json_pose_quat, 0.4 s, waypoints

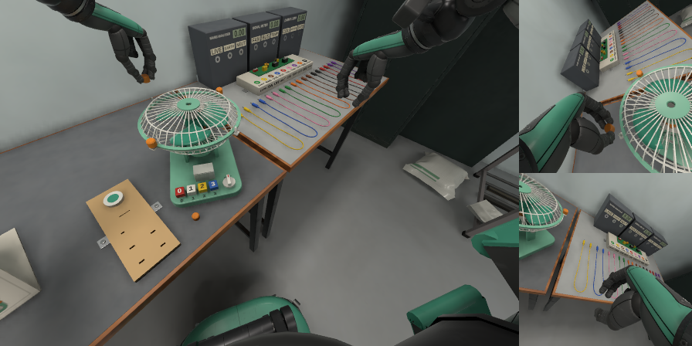R 471 -356 239, 1 0 -100, 99 15 1, 26, tips 15 27 125, 23 68 125, 6 67 126, -10 40 66, -21 39 59. L 664 87 240, 0 0 -100, -78 63 0, 10, tips 15 -34 124, 24 -59 126, 6 -58 125, -10 -42 58, -21 -41 53. Base. Camera 152 -26 446, 59 -23 -77, -30 -95 5
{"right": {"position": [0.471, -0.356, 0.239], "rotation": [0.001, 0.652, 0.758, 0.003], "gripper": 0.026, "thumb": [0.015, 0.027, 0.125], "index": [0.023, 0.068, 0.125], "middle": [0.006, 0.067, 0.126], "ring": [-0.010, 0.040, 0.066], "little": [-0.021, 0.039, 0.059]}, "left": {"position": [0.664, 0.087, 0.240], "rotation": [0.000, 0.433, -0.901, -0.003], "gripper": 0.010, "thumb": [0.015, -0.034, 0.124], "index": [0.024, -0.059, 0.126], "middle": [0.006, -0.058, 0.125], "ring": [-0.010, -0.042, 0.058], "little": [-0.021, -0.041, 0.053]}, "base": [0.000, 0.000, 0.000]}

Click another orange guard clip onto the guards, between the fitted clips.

{"right": {"position": [0.472, -0.355, 0.239], "rotation": [0.001, 0.652, 0.758, 0.001], "middle": [0.006, 0.068, 0.126], "little": [-0.021, 0.039, 0.060]}, "left": {"position": [0.666, 0.087, 0.239], "rotation": [0.001, 0.433, -0.901, -0.002], "gripper": 0.000, "thumb": [0.016, -0.041, 0.122], "index": [0.023, -0.054, 0.124], "middle": [0.006, -0.055, 0.123]}, "base": [0.000, 0.001, -0.002]}
